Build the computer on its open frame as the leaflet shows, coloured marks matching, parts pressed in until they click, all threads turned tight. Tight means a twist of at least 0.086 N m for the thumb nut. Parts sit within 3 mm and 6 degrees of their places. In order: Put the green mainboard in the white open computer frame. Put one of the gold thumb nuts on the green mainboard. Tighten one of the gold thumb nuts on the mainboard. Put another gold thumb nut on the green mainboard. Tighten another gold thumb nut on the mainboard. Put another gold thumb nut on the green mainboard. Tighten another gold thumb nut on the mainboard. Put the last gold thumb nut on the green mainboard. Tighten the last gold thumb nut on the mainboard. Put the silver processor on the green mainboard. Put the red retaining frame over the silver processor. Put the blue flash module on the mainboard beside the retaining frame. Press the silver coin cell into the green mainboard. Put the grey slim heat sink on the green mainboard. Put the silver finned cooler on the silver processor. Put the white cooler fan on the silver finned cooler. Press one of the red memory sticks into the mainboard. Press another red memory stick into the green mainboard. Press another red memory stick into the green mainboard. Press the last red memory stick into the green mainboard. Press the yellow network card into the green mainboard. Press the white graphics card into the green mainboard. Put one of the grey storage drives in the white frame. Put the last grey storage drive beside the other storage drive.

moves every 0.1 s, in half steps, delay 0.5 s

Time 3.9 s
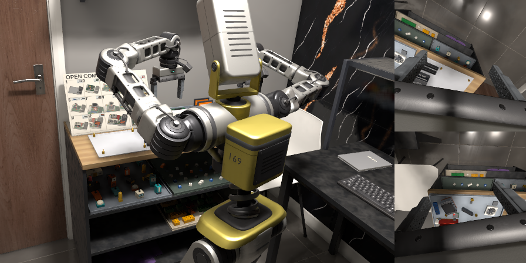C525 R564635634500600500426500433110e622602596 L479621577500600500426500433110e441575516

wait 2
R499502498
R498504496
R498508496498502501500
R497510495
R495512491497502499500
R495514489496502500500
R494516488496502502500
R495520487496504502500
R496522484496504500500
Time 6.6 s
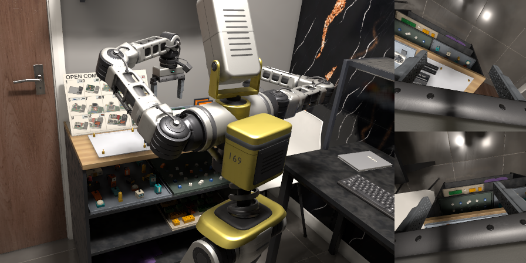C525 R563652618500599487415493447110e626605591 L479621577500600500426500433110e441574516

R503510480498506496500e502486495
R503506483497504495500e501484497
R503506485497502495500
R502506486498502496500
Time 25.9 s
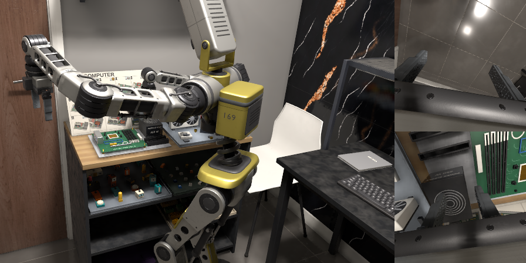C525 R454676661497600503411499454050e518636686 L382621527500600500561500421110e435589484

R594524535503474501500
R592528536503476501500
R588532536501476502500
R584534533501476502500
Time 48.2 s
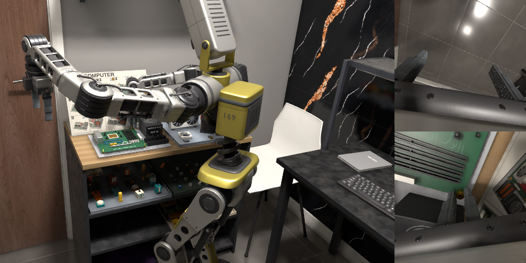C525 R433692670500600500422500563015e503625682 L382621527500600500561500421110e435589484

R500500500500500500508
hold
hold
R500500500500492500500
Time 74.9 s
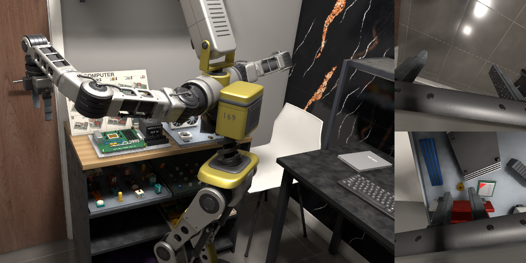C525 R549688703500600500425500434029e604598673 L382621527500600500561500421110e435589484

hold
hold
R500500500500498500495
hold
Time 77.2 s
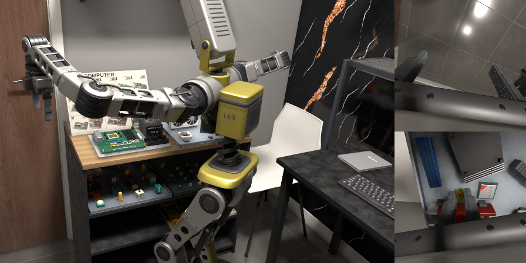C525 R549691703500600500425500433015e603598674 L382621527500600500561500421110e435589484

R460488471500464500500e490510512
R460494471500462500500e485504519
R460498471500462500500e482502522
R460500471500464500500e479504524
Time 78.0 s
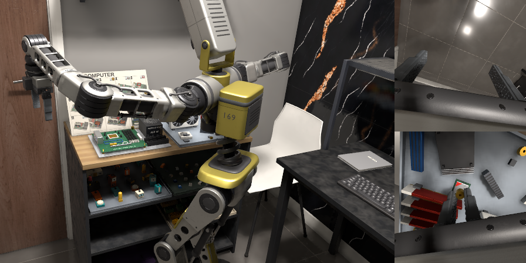C525 R538683695500600500453500412015e602599675 L382620527500600500561500421110e435589484

R460500471500462500500
R460500471500462500500
R460500469498464501500
R462502470500464500500
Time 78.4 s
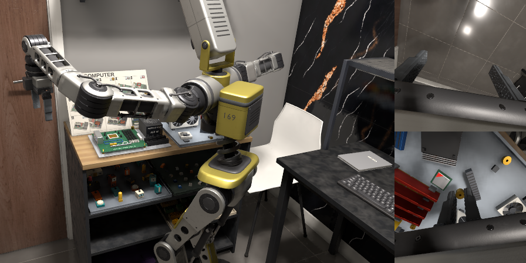C525 R529683688500600501479501402015e597601681 L382621527500600500561500421110e435589484

R460500471500464500500
R460500471500464500500
R460500469500464500500
R460500469500464500500
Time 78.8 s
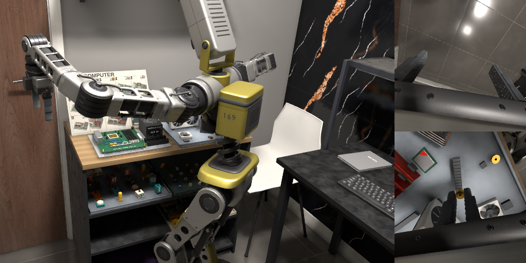C525 R521683681500600500508500400015e589604687 L382621527500600500561500421110e435589484

R460500471500462500500
R460500471500462500500
R460500471500464500500
R460500471500464500500
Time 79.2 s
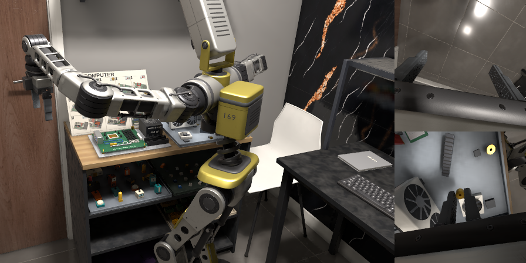C525 R513683676500600500532500405015e580608692 L382621527500600500561500421110e435589484

R460500471498464501500e445508510
R460502471498464501500
R460500471501464502500
R462500470501464502500
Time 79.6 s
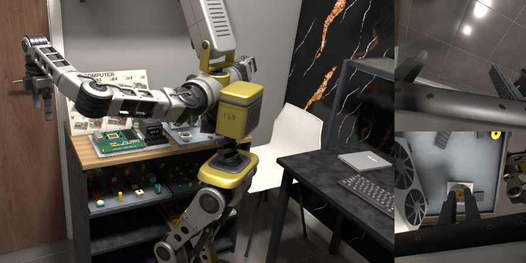C525 R503683668500600501561500420015e569612696 L382621527500600500561500421110e435589484

R460500471500464500500
R460500469500464500500
R460500469500462500500
R462500470500462500500
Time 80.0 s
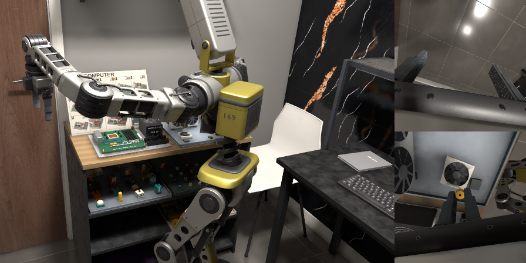C525 R494684661500600500580500440015e556614698 L382621527500600500561500421110e435589484

R460500471500464500500
R460500471501464502500
R460500471499464503500
R460500471500464500500
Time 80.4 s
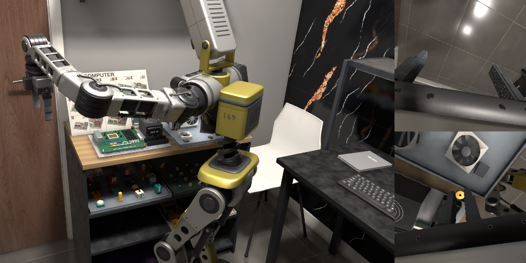C525 R486684654500600500594500465015e543617699 L382621527500600500561500421110e435589484

R460500469500464500500e444496483
R461502468500464500500
R462500470500464500500
R460500471500464500500
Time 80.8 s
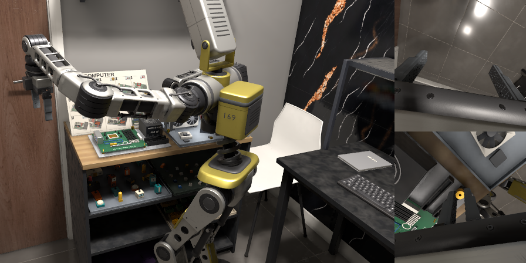C525 R477684648499600501600501493015e531619696 L382621527500600500561500421110e435589484

R460500471498462501500
R460502471498462501500
R460504471501464502500
R460508471501466502500
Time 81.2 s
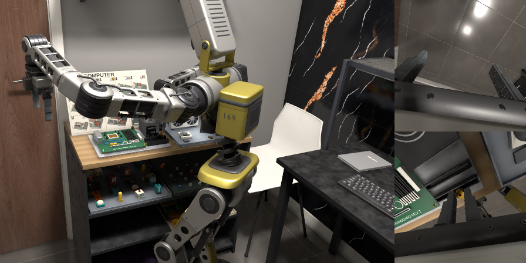C525 R469684642500600501598500518015e519619693 L382621527500600500561500421110e435590484

R467512474500470500500
R474514480500474500500
R485508488
R495502496500496500500
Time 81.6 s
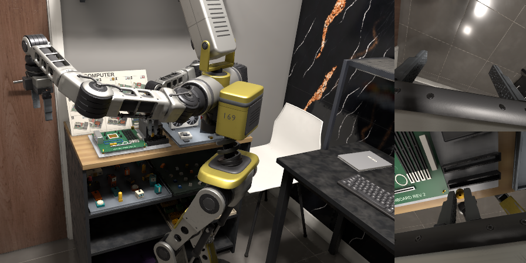C525 R460684634500600500588500548015e510619688 L382621527500600500561500421110e435589484

hold
hold
R501508502
R501516502
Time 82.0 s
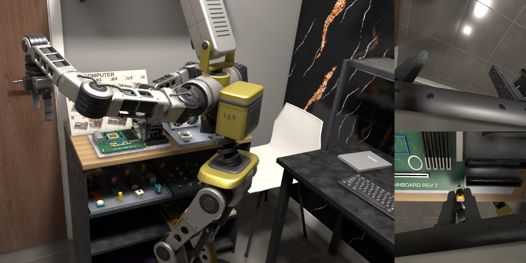C525 R453687629500600500575500566015e502621682 L382621527500600500561500421110e435589484

R501516502
R500512500
R500510500
R500508500
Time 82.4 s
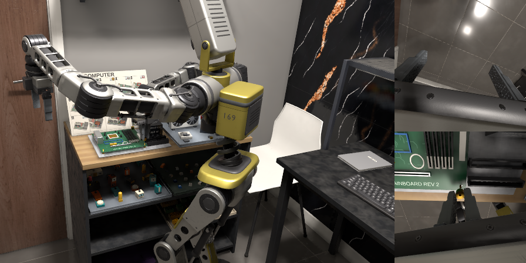C525 R453687629500600500575500566015e501621681 L382621527500600500561500421110e435589484

R500504500
hold
hold
R500502500
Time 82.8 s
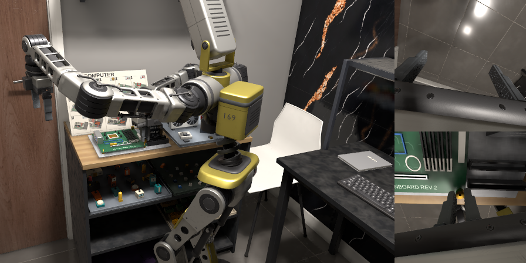C525 R453690629500600500575500566015e501622681 L382621527500600500561500421110e435589484

R500506500
R500506500
R500504500500506500500
R500504500500544500500
R500504500500586500500e504510500
R501504502500604500500
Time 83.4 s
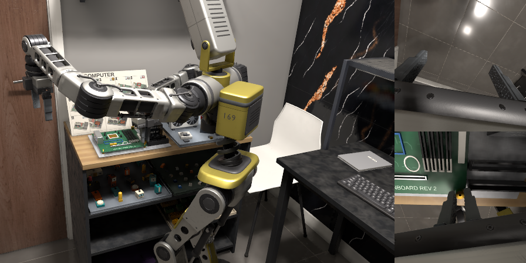C525 R453691629500600500575500566015e501623681 L382621527500600500561500421110e435589484

R501504502500608500500
R503504501500608500500
R503504501499608498500
R503504501499608498500e505516497
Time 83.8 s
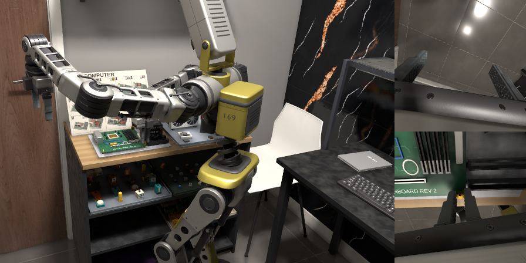C525 R453692629500600500583500555015e502624681 L382621527500600500561500421110e435589484

R503504501500608500500
R503504501500608500500
R503504501499608498500
R503504501499608498500e504518495
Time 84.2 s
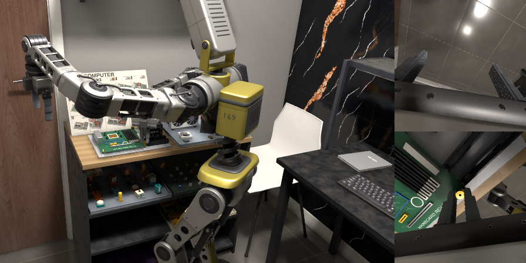C525 R453692629499600501598501479015e503627680 L382621527500600500561500421110e435589484

R503504501499608498500
R504504500500608500500
R504504498500608500500
R504504498499608498500
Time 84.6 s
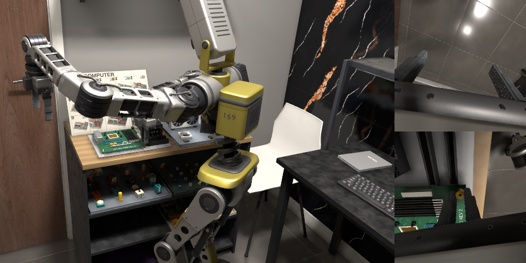C525 R452692629499600501552501415015e504631680 L382621527500600500561500421110e435589484

R504504498499608498500e507520492
R504504498499608498500
R504504498498608501500
R504504498498608501500
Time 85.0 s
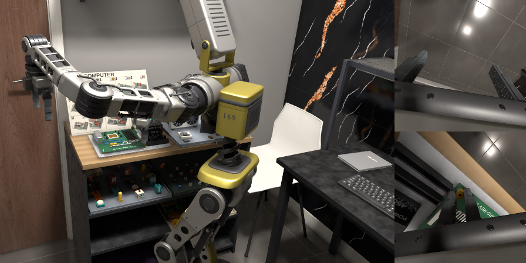C525 R452692629499600500474500403015e505636679 L382621527500600500561500421110e435589484

R502504499499608498500e507524487
R502504499499608498500
R502504499500600500500
R502504499500562500500
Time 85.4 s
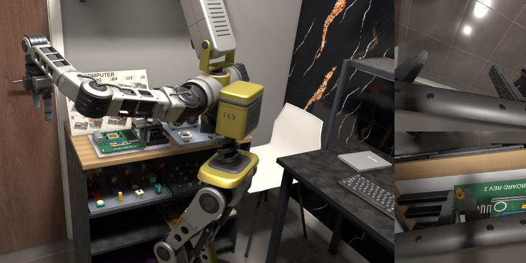C525 R452692629500600500412500453015e507640677 L382621527500600500561500421110e435589484

R502504499500522500500
hold
hold
R502502499499502498510
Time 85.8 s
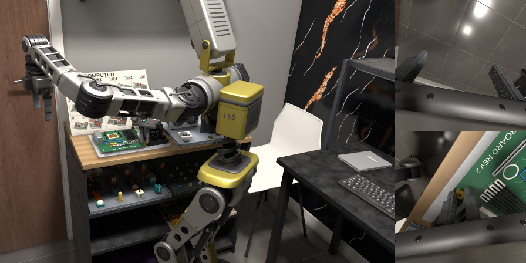C525 R453692629500600500405500532015e509646674 L382621527500600500561500421110e435589484

R502500499499502498508
hold
R499500498500492500500
R499500498500454500500
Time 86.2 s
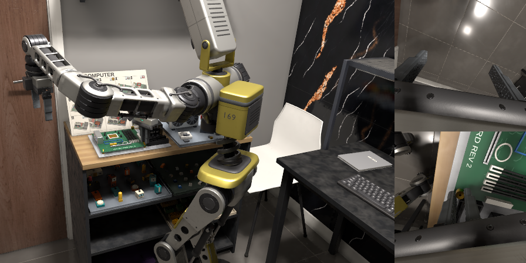C525 R453692629499600500417499556015e509648673 L382621527500600500561500421110e435589484

R500500500500416500500e493474517
R501500502500400500500
R500500500500396500500
R500498500500394500500
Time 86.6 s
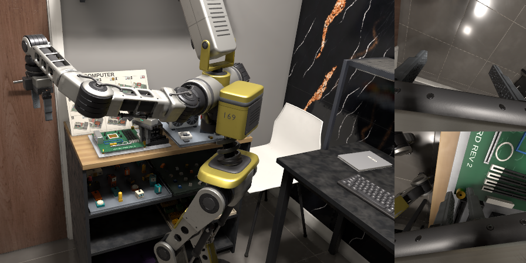C525 R453692629500600500417500556023e509649673 L382621527500600500561500421110e435589484

R500500500500394500500
R500500500499396498500
R498500501499396498500e490472512
R500500500500396500500
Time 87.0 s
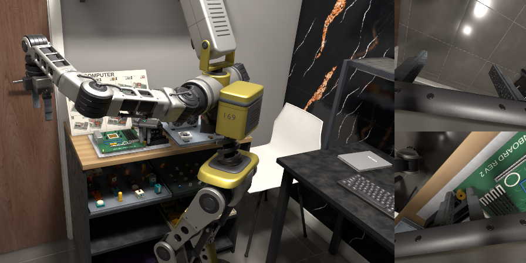C525 R453692629500600500400500497023e508644675 L382621527500600500561500421110e435589484

R500500500500396500500
R500500500500394500500
R501500502500394500500
R500500500500396500500
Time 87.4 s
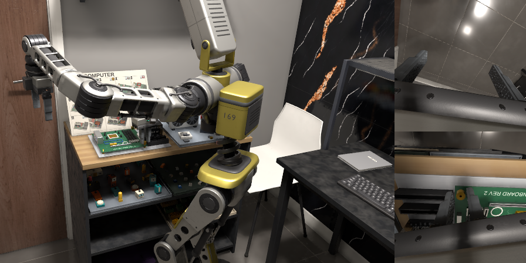C525 R453692629500600500433500426023e506640677 L382621527500600500561500421110e435589484

R500498500500396500500e491474505
R500500500500396500500
R500500500500396500500
R500500500500394500500
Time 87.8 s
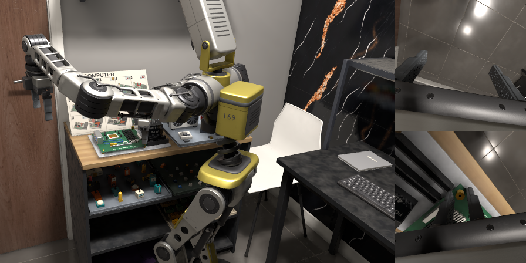C525 R453692629500600500506500400023e505635679 L382621527500600500561500421110e435589484

R500500500500394500500
R500500500502396499500
R500500500502396499500
R499500498500394500500e492478502
